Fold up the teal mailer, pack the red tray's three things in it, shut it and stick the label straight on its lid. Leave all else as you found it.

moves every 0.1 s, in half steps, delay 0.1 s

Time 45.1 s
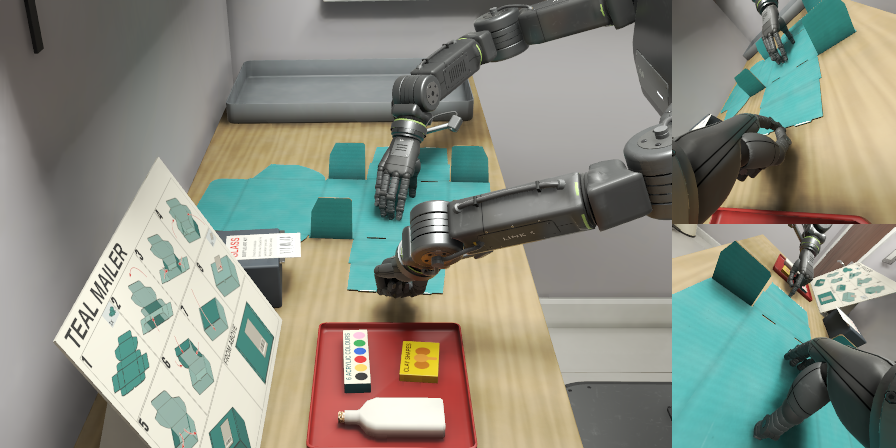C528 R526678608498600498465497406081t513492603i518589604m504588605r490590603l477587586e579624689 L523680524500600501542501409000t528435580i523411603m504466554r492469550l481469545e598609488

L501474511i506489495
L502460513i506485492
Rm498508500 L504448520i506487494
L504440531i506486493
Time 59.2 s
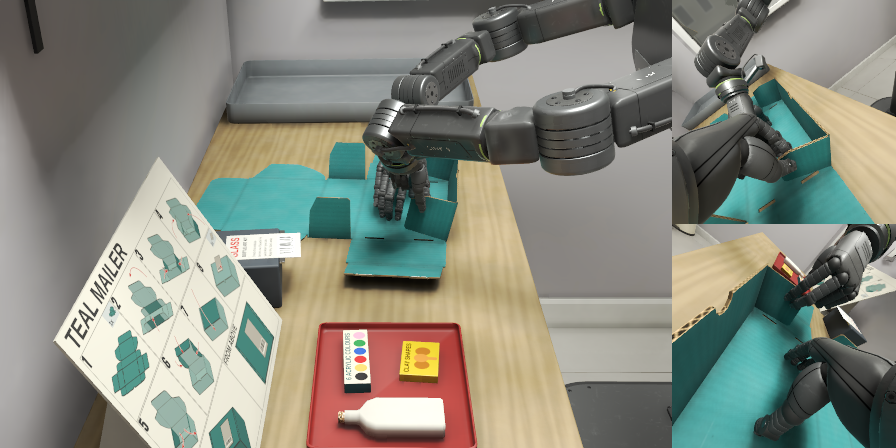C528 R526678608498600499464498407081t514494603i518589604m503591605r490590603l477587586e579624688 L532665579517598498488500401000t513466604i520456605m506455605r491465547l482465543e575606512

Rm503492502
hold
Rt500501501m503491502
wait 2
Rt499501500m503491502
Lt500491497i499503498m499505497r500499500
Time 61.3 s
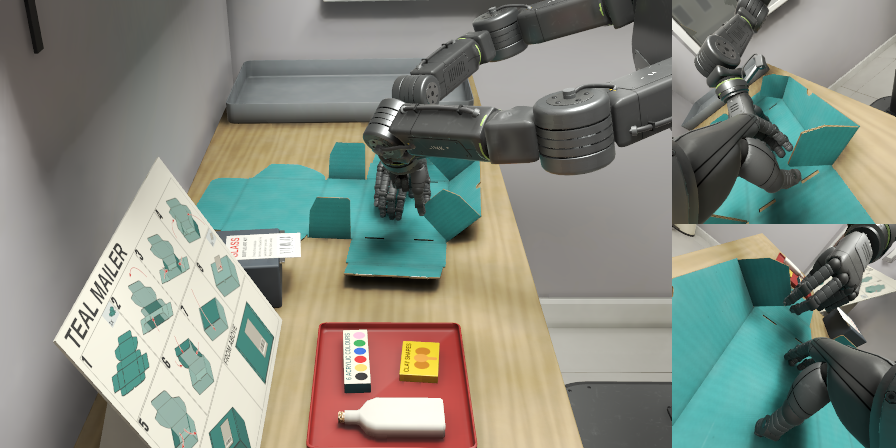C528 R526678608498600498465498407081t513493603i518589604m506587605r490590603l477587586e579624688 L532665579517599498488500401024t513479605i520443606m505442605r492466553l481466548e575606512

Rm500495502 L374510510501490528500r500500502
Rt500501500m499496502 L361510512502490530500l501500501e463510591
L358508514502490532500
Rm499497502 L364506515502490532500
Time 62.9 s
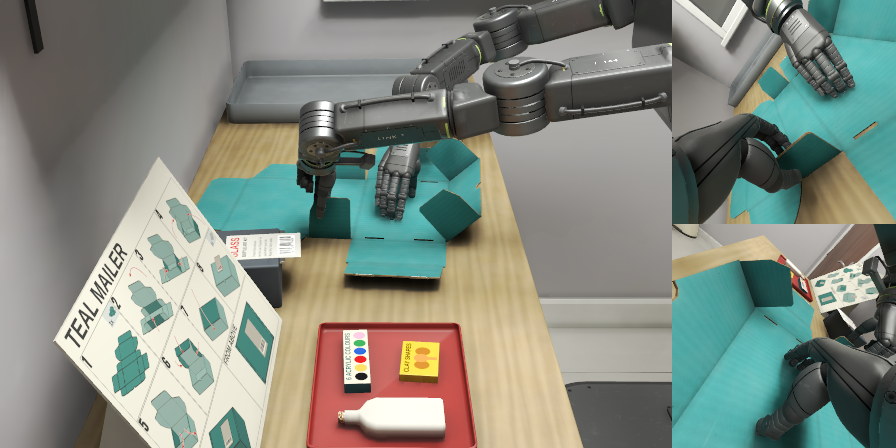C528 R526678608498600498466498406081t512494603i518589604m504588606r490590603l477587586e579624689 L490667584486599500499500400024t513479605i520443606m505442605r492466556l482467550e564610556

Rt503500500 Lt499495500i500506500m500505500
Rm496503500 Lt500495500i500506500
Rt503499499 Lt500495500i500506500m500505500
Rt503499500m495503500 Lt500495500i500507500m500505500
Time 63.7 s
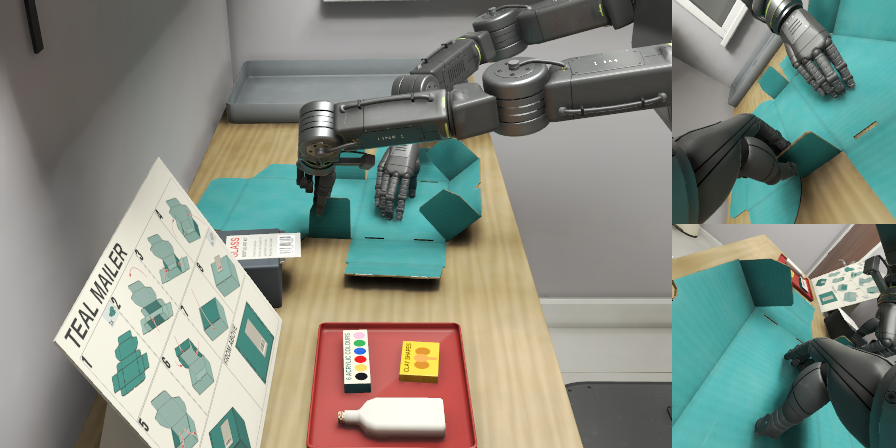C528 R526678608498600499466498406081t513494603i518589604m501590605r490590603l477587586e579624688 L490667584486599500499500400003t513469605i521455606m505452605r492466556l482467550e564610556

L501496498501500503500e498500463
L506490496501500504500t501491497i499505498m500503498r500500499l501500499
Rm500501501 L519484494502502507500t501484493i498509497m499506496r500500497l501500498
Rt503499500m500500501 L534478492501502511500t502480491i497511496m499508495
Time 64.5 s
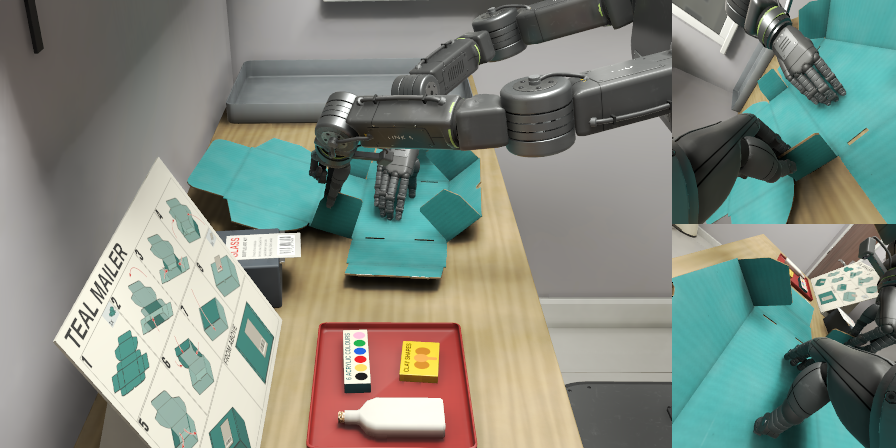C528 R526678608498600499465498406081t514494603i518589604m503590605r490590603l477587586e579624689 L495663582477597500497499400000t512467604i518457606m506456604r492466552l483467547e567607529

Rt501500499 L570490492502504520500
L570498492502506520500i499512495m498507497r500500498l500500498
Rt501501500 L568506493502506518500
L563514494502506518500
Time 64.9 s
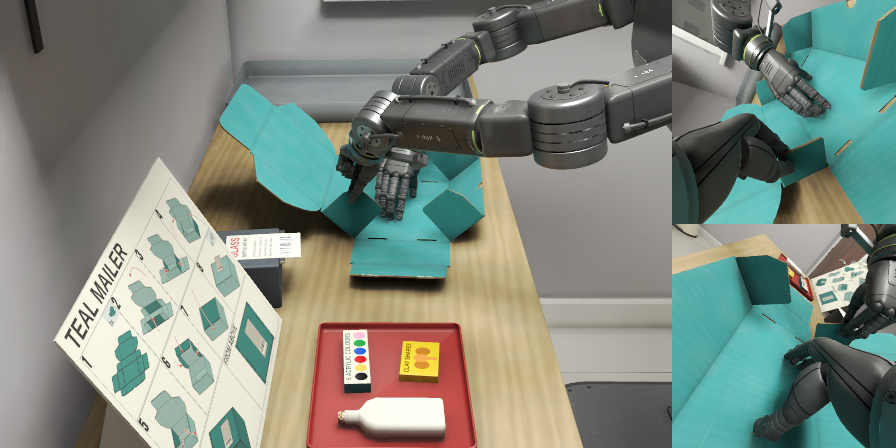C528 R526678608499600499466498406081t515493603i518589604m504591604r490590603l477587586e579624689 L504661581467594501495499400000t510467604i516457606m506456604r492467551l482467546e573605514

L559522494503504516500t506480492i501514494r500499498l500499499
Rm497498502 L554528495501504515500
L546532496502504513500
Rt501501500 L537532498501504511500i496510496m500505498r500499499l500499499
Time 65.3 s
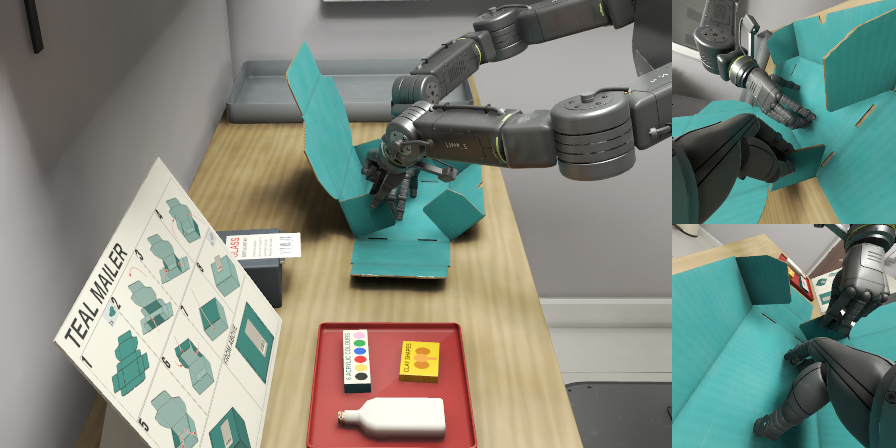C528 R527678608498600499466498406081t514493603i518589604m504591605r490590603l477587586e579624688 L514664580456590503493500400000t511468605i523458605m505458604r492466548l482466544e579605506

L526528498501502509500
L517522499
L511516499
Rm497497502 Lt506479491i494512495r499499499l500499499
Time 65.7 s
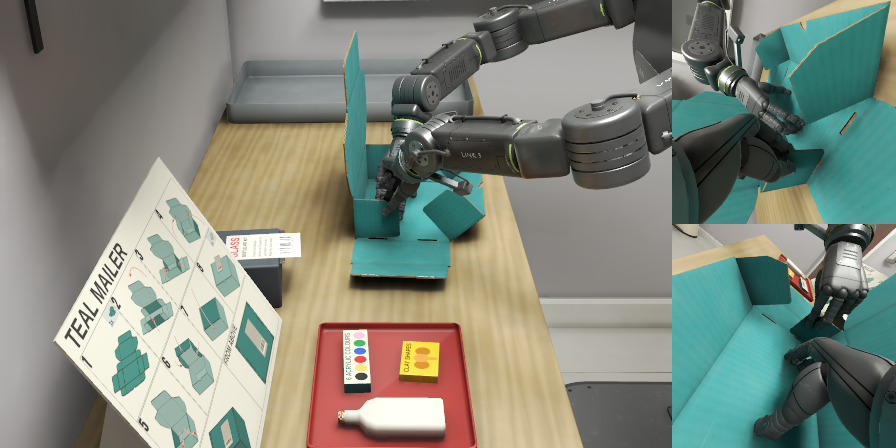C528 R527678608498600498466498406081t514493603i518589604m504591605r490590603l477587586e579624688 L518667580452587504492501400000t511468605i522457606m505457604r492465548l482465543e582607502

Rt501501501
hold
hold
Rt500501500m497497501
hold
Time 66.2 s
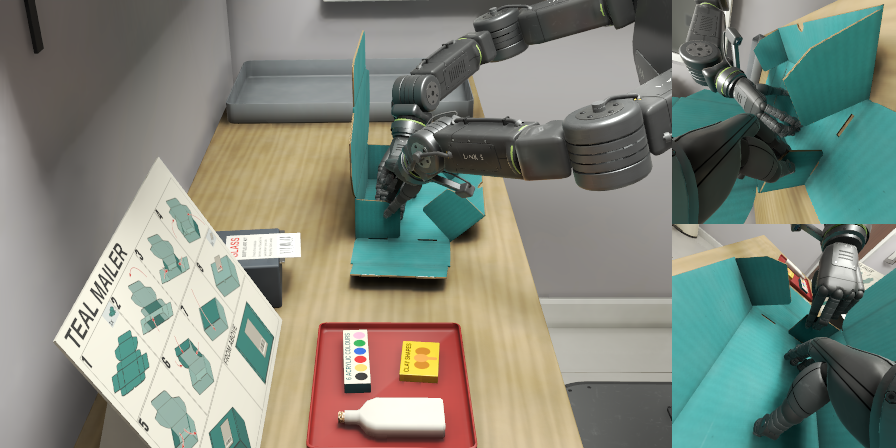C528 R527678608498600498466498406081t514493603i518589604m504590605r490590603l477587586e579624688 L519668580452587505492501400000t511467604i518457606m505457604r491464547l482464542e582607502

hold
Lt507479491
hold
R501510504
R501482504m497496501
R503446505503500499500
R510414514497500501500t499499501m498496501
R521396526491500503500t499497501m501501500e513456551 L500504500499500502500
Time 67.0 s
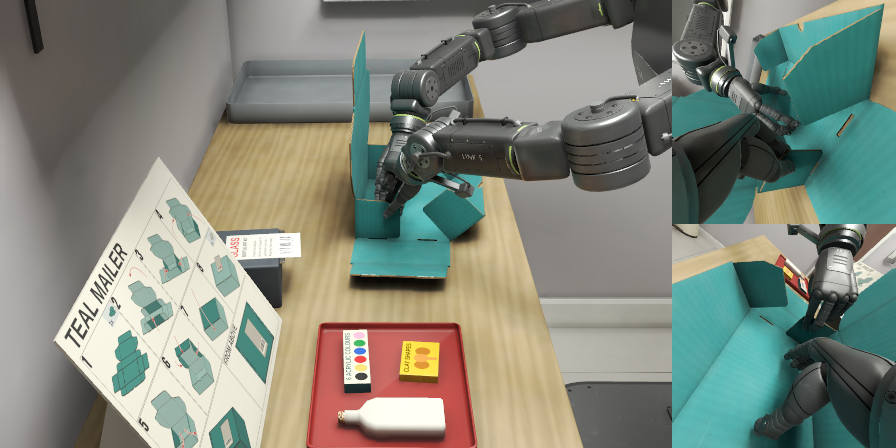C528 R526674608499600499466499406081t514494603i518589604m501587606r490590603l477587586e578623689 L519668580452588505492501400000t511467604i518457606m505457604r491464547l482464542e582607502

R532398544481500506500t499496500m502502499e531462572
R537404559476500509500m502502499
R543412567472500509500
R544418570471500511500m501501500 L500504500498500499500
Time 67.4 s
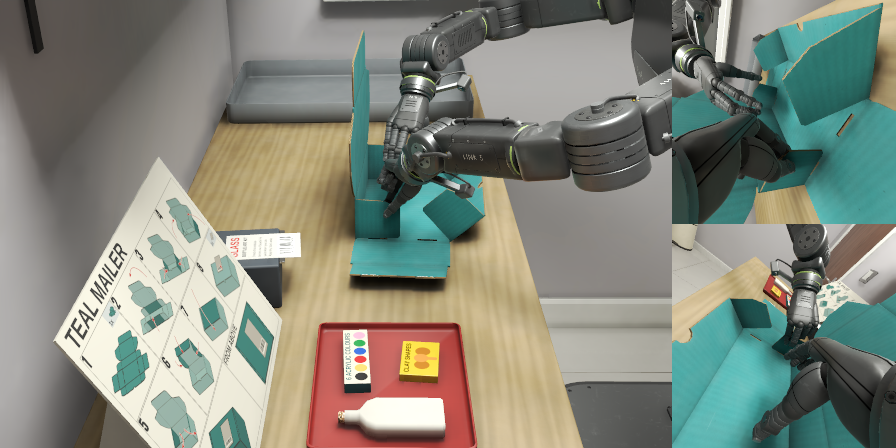C528 R530660614496600491466490407081t513490603i518589604m503589605r490590603l477587586e582617699 L519668580451587505492501400000t511467604i518457606m505457604r491464547l482464542e582607501

R535440554477498507500 Lt508479491i498513494
hold
hold
R504496501498500499500
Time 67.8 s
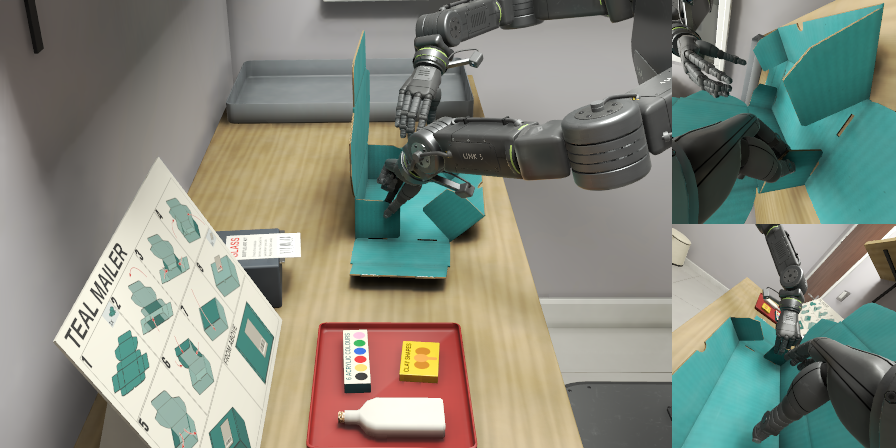C528 R535649622491597478467476409081t513489603i518589604m504590605r490590603l477587586e592615711 L519668580451587504492500400000t511467604i517456606m505457604r491464547l482464542e582607501

hold
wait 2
Rt503502501i500501500
Rt525518502i501508496m500506499r500502499
R502498501t546543492i502517491m500515496r499509496l498503498
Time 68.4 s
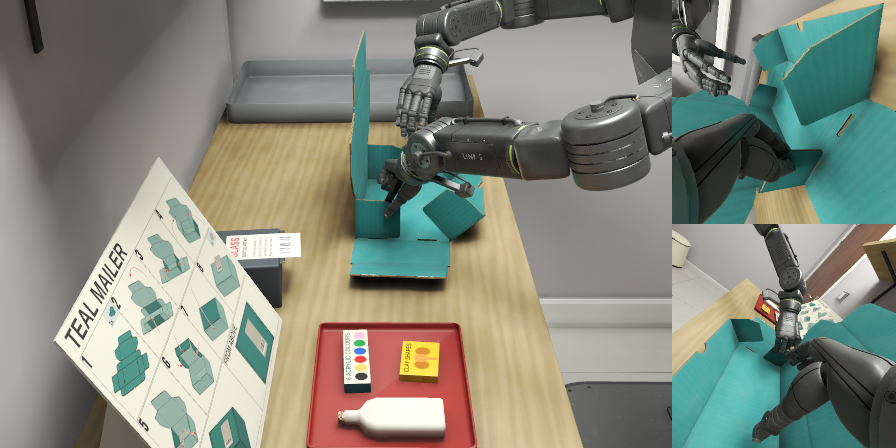C528 R536649622491597477467476409081t513490603i518590604m504590605r490590603l477587586e592615711 L519668580451587504492500400000t511467604i517456606m505457604r491464547l482464542e582607501

Rt546566476i504528479m500529488r498517492l495508495
Rt518575461i504525480m500529486r496526484l492513489
Rt489560465i503517484m500519488r497522484l492513488
Ri501506493m500509492
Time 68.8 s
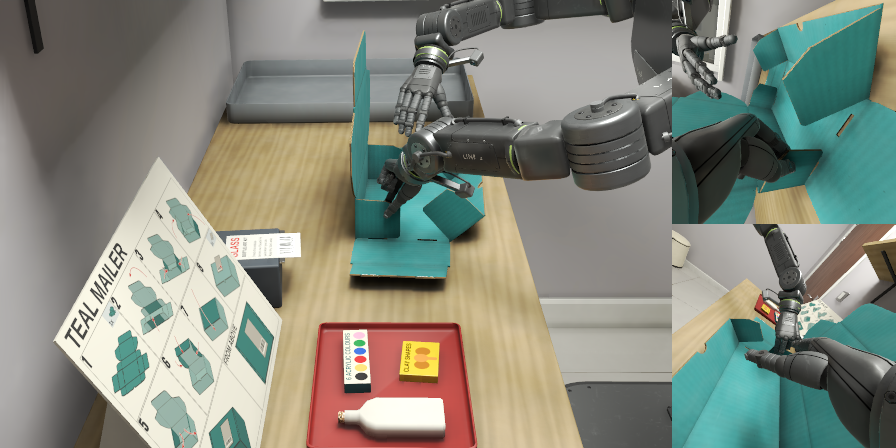C528 R536649623491597477467476409051t567552584i521614589m503617596r488607594l473593582e592615711 L519668580451587504492500400000t511467604i517456606m505457604r491464547l482464542e582607501

Rt488514491i500502497m500506494r499506494
Rt496505496m500504496l498503496
R511510510496498501500t497502499m500503498
R533532534487492502500
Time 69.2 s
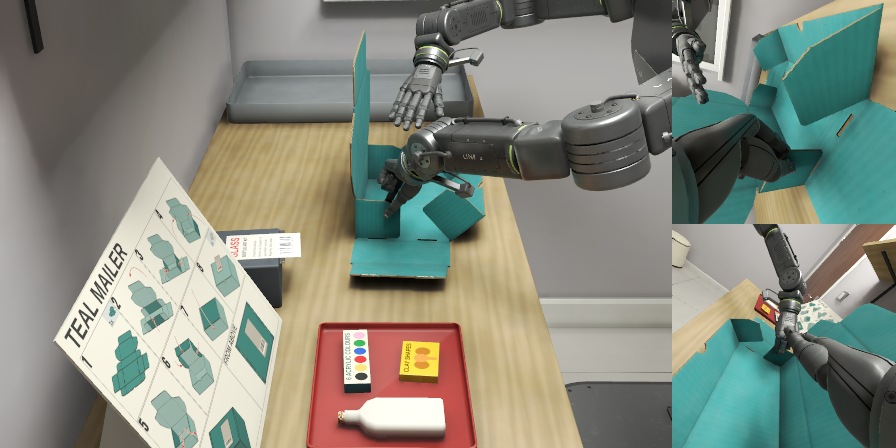C528 R536649623491597477467476409025t549586563i522620582m503628587r486621583l468600576e592615711 L519668580451587504492500400000t511467604i517456606m505457604r491464547l482464542e582607501

R554552558478488501500
R566564573473484504500m500500499
R568568574472484503500m500501498
R564570568474484502500
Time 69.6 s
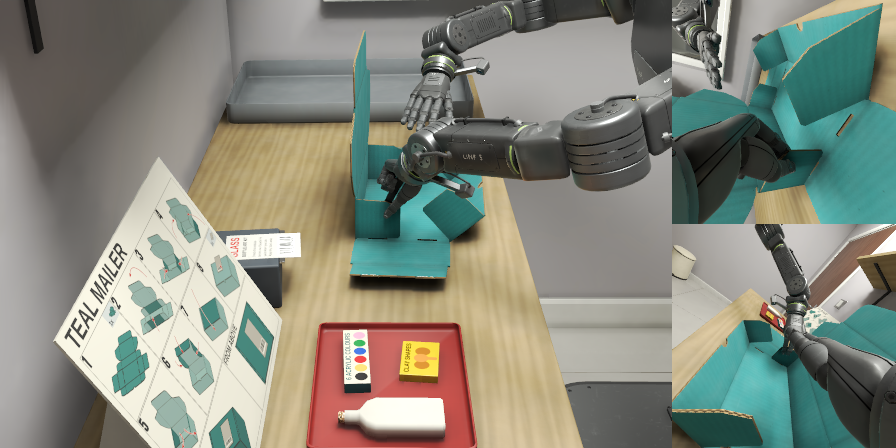C528 R542655629492594468472467410025t546587562i522620581m503629586r485622582l467600576e602619718 L519668580451587504492500400000t511467604i517456606m505457604r491464547l482464542e582607501

R551566555478488501500m500501498
R534560537
R517550518
R499540508
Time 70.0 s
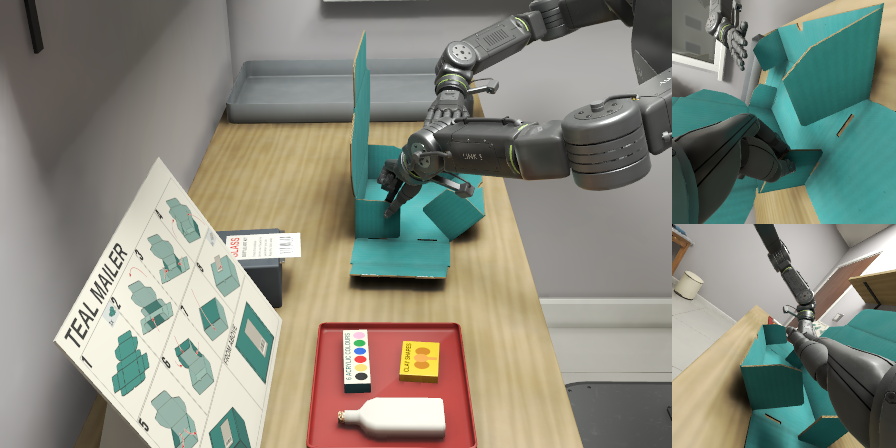C528 R550665638494590456479456413024t546587562i522620581m503627588r485622582l467600575e614624722 L519668580451587504492500400000t511467604i517456606m505457604r491464547l482464542e582607501

R484530503500498500500
R465526503l500501499
R453522501e464518475
R446518503l500500499
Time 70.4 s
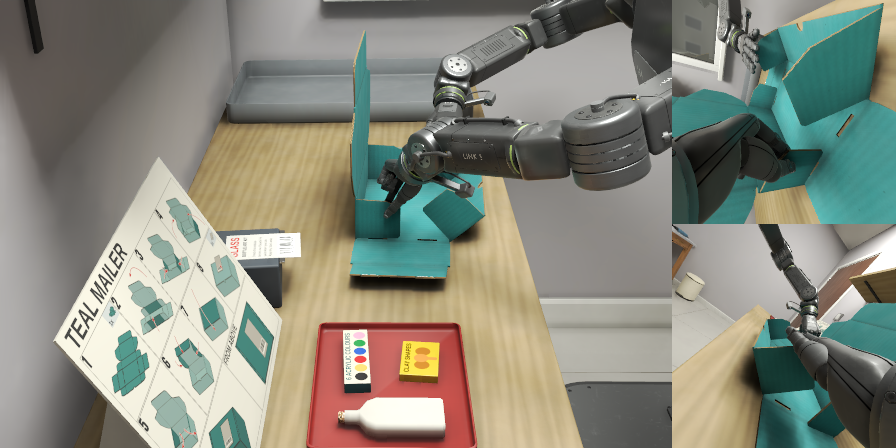C528 R549672640494589455480454413024t546587562i522620581m503627588r485622582l467600575e614628720 L519668580451587504492500400000t511467604i517456606m505457604r491464547l482464542e582607502

R444518502
R444520502
R446522503l499503497
R448524504
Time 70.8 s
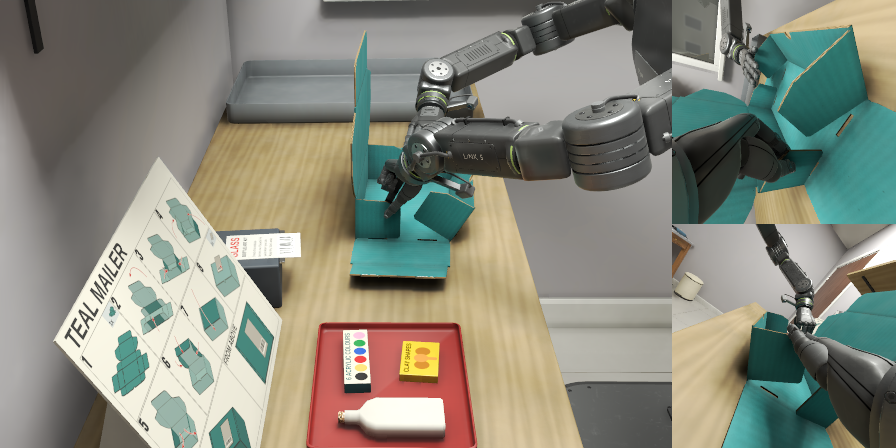C528 R540674640495589454480454414022t547589559i522620581m503627588r485622582l467599577e608630716 L519668580451587504492500400000t511467604i517456606m505457604r491464547l482464542e582607502

R460524501500500500500t498499504
R475520498499498496500t500498505l500500499
R491516497499494491500t500498505l500500499
R500514494500492487500t501497505l500501498
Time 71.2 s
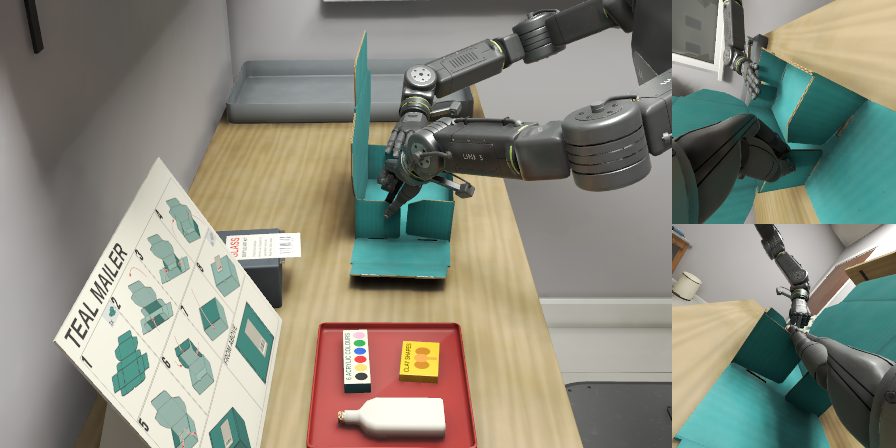C528 R533676641496588453480453414022t545589560i522620581m503627588r485622582l467602573e603633711 L519668580451587504492500400000t511467604i517456606m505457604r491464547l482464542e582607501

R503514492500492487500 Lt506479491
R504512495t501497504l499501499
Rl498500500
Rt502496504
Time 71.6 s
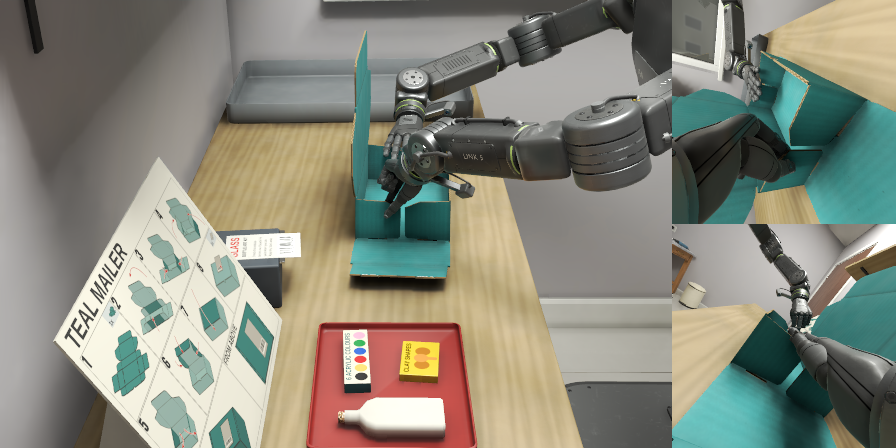C528 R533677640503588452480454414022t543589562i522620581m503627588r485622582l468604570e600634709 L519668580451587504492500400000t511467604i517456606m505457605r491464547l482464542e582607502

Rt506496504l498499501
Rt507495504l498499501
Lt505483493i499513495m499504498
Lt502493498i500505499m500502500
Rl498499502 Lt500501500i500499500m500499500
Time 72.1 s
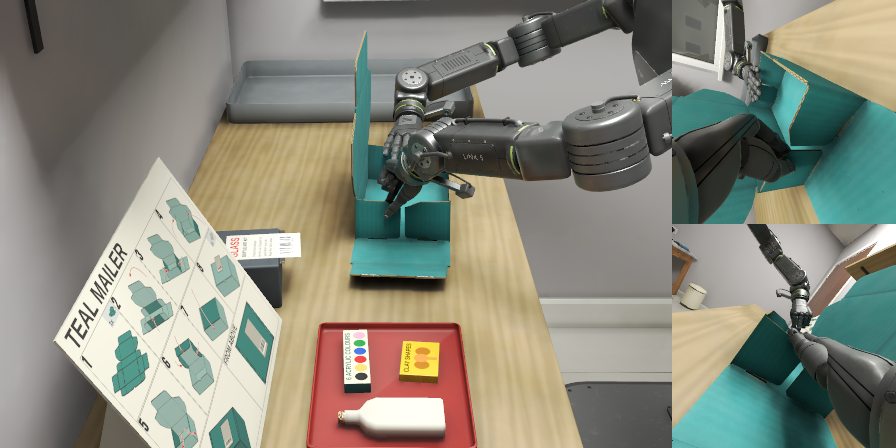C528 R533677640504588452480454414023t543588563i522620581m503627588r485622582l467605569e600634708 L519668580451587504492500400000t511467604i517456606m505457605r491464547l482464542e582607502

Rt506496503l498498502 Li500498500
Rt506496503l498497504 Lt501501500i500495501m500498500
Rt506496503l498496505 Lt501501500i500495500m500497500
Rt507495503l498496505 Lt501504500i500490501m500494500r500500501l500500501
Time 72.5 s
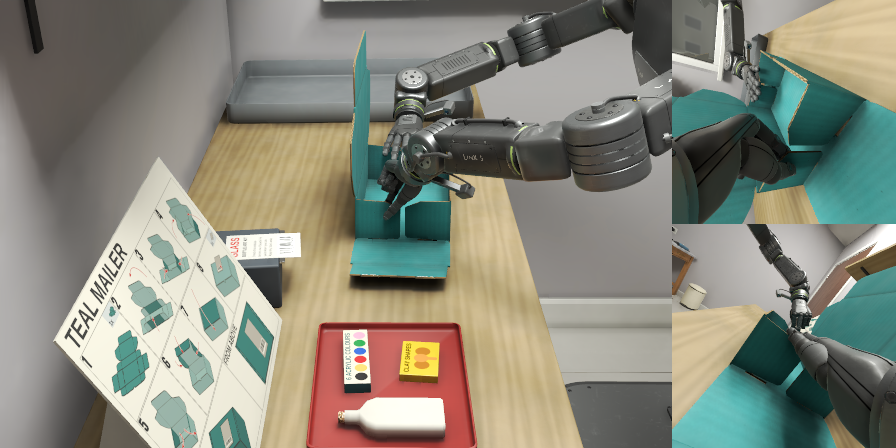C528 R533677640503588452480454414024t545588563i522620581m503627588r485622582l466605569e600634708 L519668580451587504492500400001t510470605i517456606m505455605r491464547l482464542e582607502

Rl498495506 Lt501509499i500490498m500490500r500500503l500501503
Rt506496502 Lt501507499i502489499r500501503l501503503
Rl499495505 Lt501504500r500502506l500501503
Rl499494506 Li502496500r500500503l501502503
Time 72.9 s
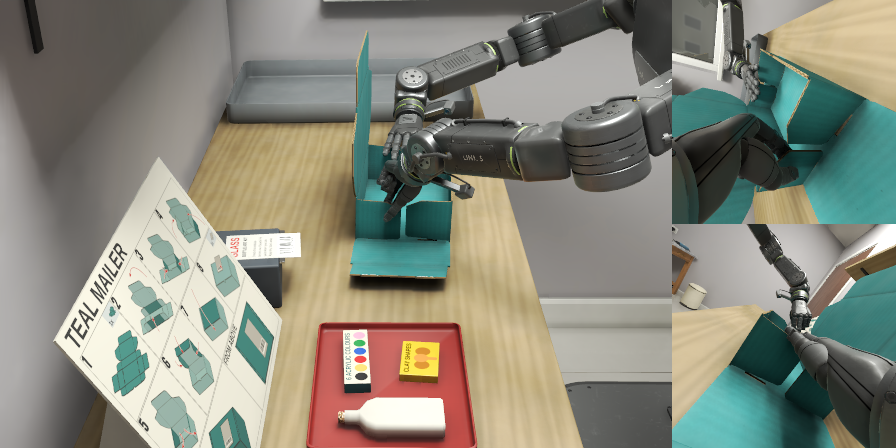C528 R533676640503588452481453414025t548587563i522620581m503627588r485622582l466604570e600634709 L519668580451587504492500400017t512476604i517448606m505446605r491465549l482466545e582607502

Rt503497503 Lr500500503
Rl498498502 L500496500i501500500r500500502l501501502
Rl498499501 L499464496
Rt502496504 L500428487501500496500r500500502l500500501
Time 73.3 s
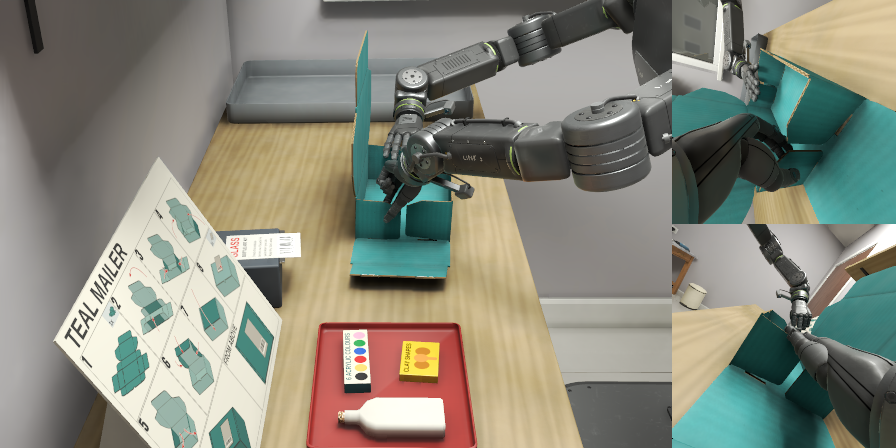C528 R533677640503588452481453414024t549587562i522620581m503627588r485622582l467601574e600634709 L519668580451587504492500400021t512478605i519444606m505445605r491465553l482468548e582607502

Rl498499501 L499418458502496488500l500500501e520464473
Rt502496504 L500432424503494478500r500500501l500500501e531472464
Rt504496503 L500456394504492470500e536482462
Rt506496503 L500474380505492466500
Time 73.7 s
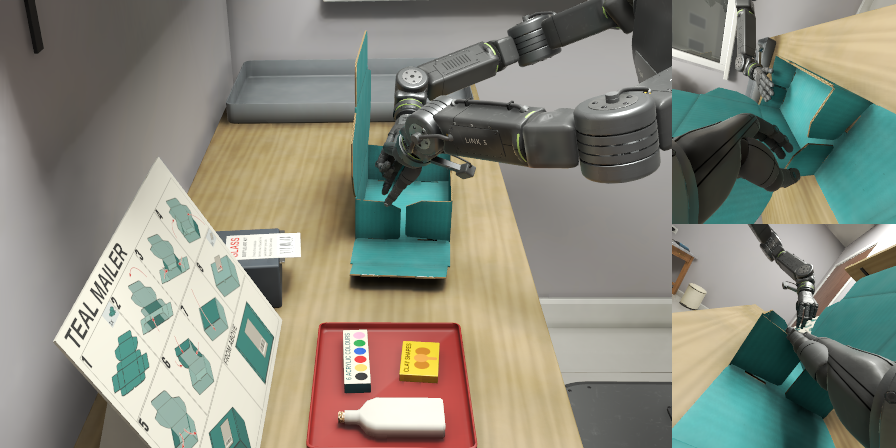C528 R533677640503588452481453414024t546587562i522620581m503627588r485622582l466603572e600634709 L519658574456590504494501400020t512477605i520444605m505445605r491466555l482468549e585603498

L500484374506492464500
Rt506496503 L501488372506490464500
Rt502497503 L501490372506490462500
Rt501497503 L500490369506490462500
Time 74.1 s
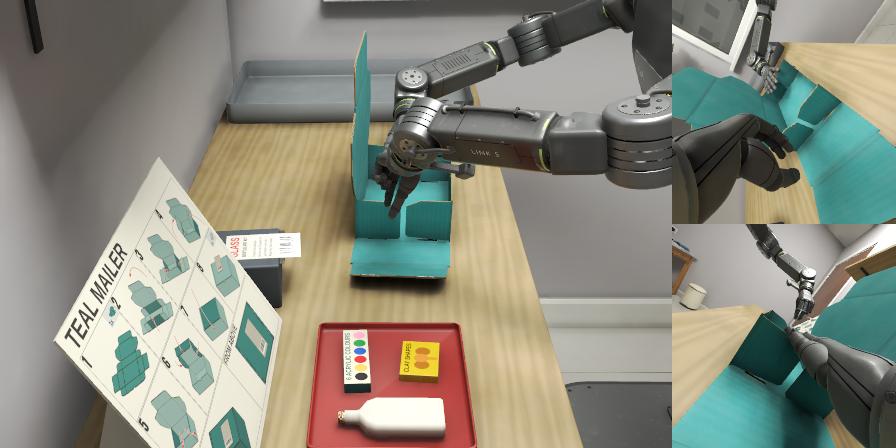C528 R533677640503588452480453414025t549587562i522620581m503628588r485622582l466603571e600634708 L519654555473596505499505400020t512477605i520444605m505445605r491466555l482468550e591602492

Rt501497503 L502492370506490462500e506496496
Rt503496503 L500494374506492464500e494492504
Rt506495503 L500494407503494473500e491494508
Rt501497504m500501498l499497502 L501496448
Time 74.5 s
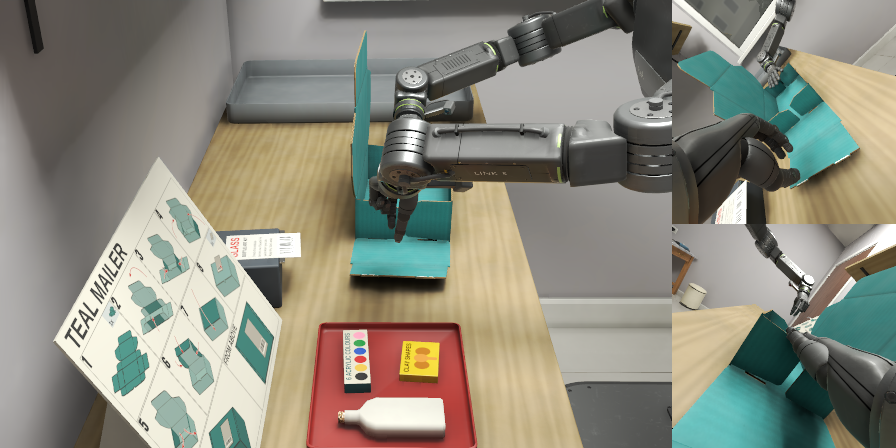C528 R533677640503588452481453414024t546587562i522620581m503628588r485622582l466603571e600634709 L520653536491599508505509400020t512477605i520444605m505445605r491466555l482468550e593602491

Rt502497504 L501498479
Rt500498504m500502497
Rm500502497l499497502
Rt503497503l499498503
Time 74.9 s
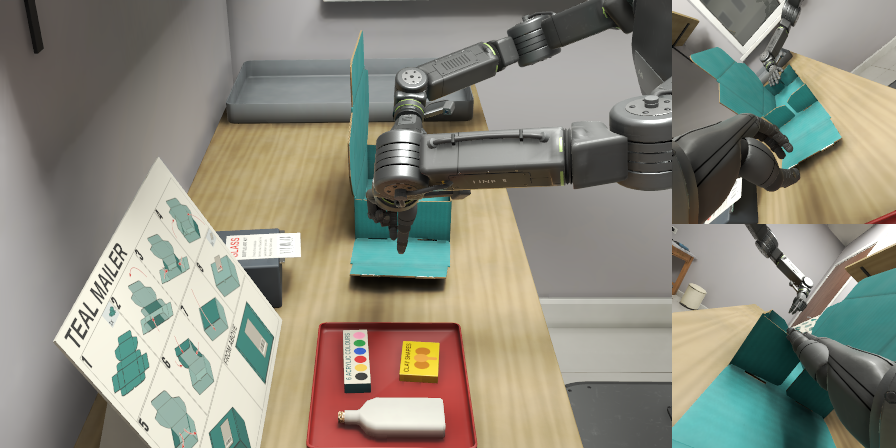C528 R533677640503588452480454414024t545587562i522620581m503627589r485622582l466602572e600634709 L521653527500600509507509401020t512477605i520444605m505445605r491466555l482468550e592602491

Rt502497503l499498502 Lt503499500i500497500
Rt501497504l499498503 Lt521490498i501484501m500491503r500501503l500500501
Rt502497503l500498503 Lt538474489i503458494m500470504r499496524l500501510
Rt501498503 Lt540459475i502448484m500445494r496465545l494484533
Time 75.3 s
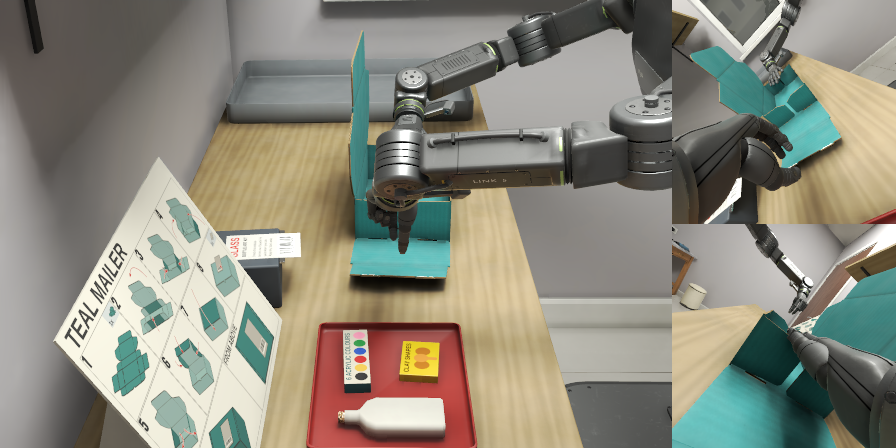C528 R533677640503588452480454414024t544587563i522620581m503626589r485622582l466602572e600634709 L521653527500600509508509401022t518476605i520440606m505443606r492466556l482468550e592602491

Lt521451465i501455478m499440480r494420529l486449533
Rt498499503 Lt498456465i500477484m498461482r495417502l484431511
Rt502498503l499498502 Lt490474479i500491492l487447492
Rt501499502 Lt493491493i500497497m499494494r500488492l496481491
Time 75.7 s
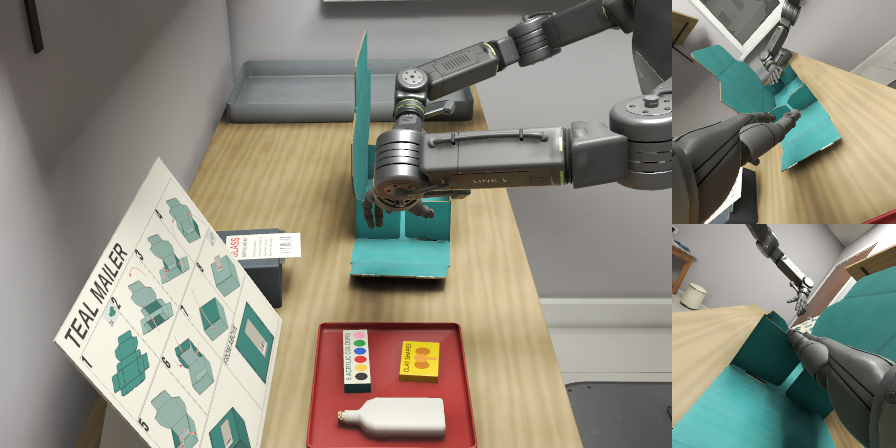C528 R533677640503588452481453414023t542588563i522620581m503626589r485622582l467603572e600634709 L521653527500600509508509401034t559432577i522387589m505384597r487413602l473439588e592602491

Lt497502505i501504503m500515509r500506504l499497497
Rt500499502l498498503 Lt494508511i502511509m500561513r502543517l502516509
Lt487513514i502516512m501588485r505577495l510550505
Lt481514511i501519512m501570454r506575463l515564480
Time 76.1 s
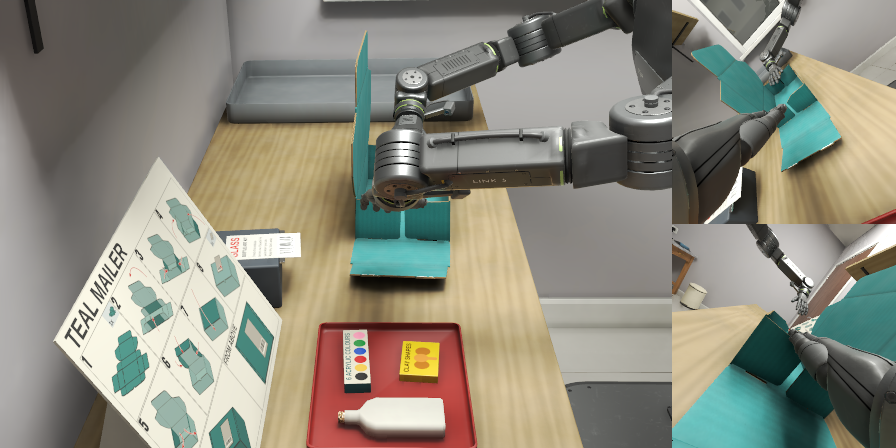C528 R533677640503588452481454414022t541588563i522620581m503626589r485622582l467604571e600634709 L521653527500600509508509401013t548418568i523387589m503396602r486395595l466406579e592602491

Lt484512506m501533454r502543450l512547461
Rt500499501l499495505 Lt490507503i500510505r501510464l507517463
Lt496504501l503501483
Lt499502500i500502501m500499495r500500495l501499495
